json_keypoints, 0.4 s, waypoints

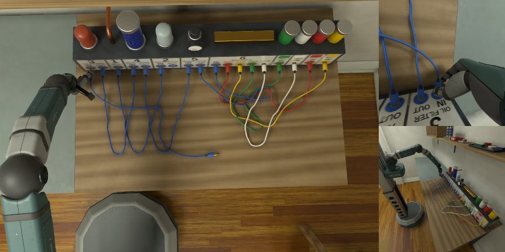R 741 3 51, 67 -42 -61, -30 60 -75, 3, tips 17 35 124, 15 61 125, 7 45 62. Base. Camera 385 -340 1276, 13 -1 -99, -3 -100 1
{"arm": {"points": [660.6, 53.4, 124.2, 744.7, -4.4, 60.0, 737.8, 9.4, 42.8], "thumb": [17.4, 34.8, 124.1], "index": [15.5, 60.6, 125.3], "middle": [6.6, 45.2, 62.4]}, "base": [0.0, 0.0, 0.000]}

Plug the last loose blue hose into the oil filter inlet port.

{"arm": {"points": [670.0, 51.2, 125.3, 753.7, -5.2, 59.8, 747.8, 6.7, 44.9], "thumb": [16.8, 55.2, 116.0], "index": [19.5, 39.3, 116.5], "middle": [6.6, 45.3, 62.3]}}
